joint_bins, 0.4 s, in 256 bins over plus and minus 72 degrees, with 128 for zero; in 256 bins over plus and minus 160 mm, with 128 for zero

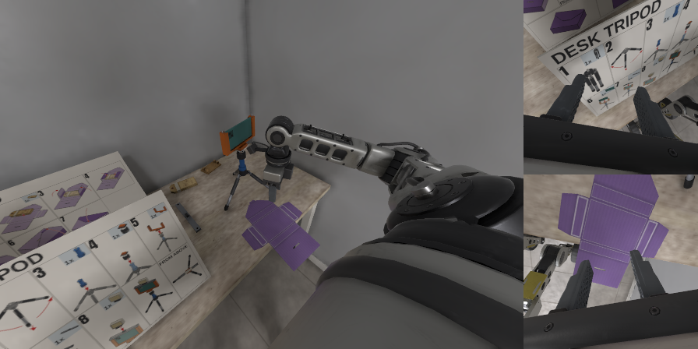R joints 30 65 -31 114 71 -100 5, 377 -338 938, 1 1 -100, 51 -86 0, 47. L joints 17 59 5 124 -102 95 -4, 406 298 1054, 40 -32 -86, -62 -78 0, 60. Torso joints 457. Base. Head -40 40. Camera 105 -55 1340, 59 -49 -64, -64 -77 0

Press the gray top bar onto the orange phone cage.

129 105 122 118 106 146 131 108 128 128 128 128 128 128 128 139 129 128 128 128 128 128
